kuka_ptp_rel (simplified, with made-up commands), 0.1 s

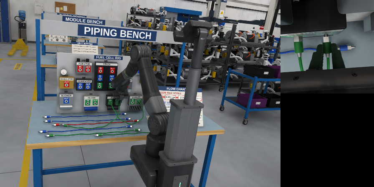R joints -15 45 82 -11 31 23, 681 73 97, 39 0 -92, 0 -100 0, 15. Torso joints 489. Base. Camera -1044 588 753, 89 -35 -30, -34 -93 11

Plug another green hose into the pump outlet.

PTP_REL {A1 0.12, A2 0.39, A3 -0.83, A4 0.25, A5 0.42, A6 -0.37}
GRIP(0.0)
SET_base({forward -0.4, left 0.0, turn_left 0.01})
